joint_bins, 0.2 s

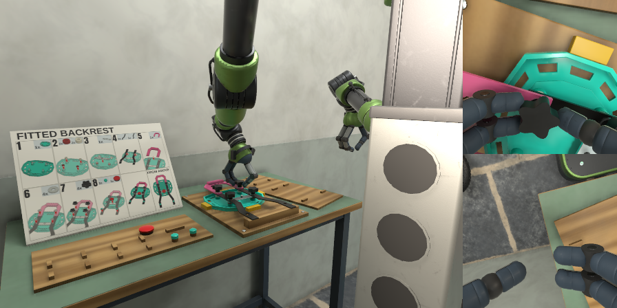R joints 29 -15 128 -37 -95 -120, 307 -425 167, 0 -1 -100, 15 99 0, 23, tips 0 -20 129, 12 20 131, -12 20 131. L joints -30 35 44 27 -108 44, 510 -81 47, 0 0 -100, -97 -22 0, 26, tips 0 22 129, 12 -22 130, -12 -21 130. Torso joints 741. Base. Camera -286 511 355, 80 -56 -19, -57 -82 0

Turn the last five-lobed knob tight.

128 128 128 128 128 128 47 128 128 128 128 128 128 128 128 128 118 141 105 78 120 48 23 128 128 128 128 128 128 128 128 128 128 128 128 128
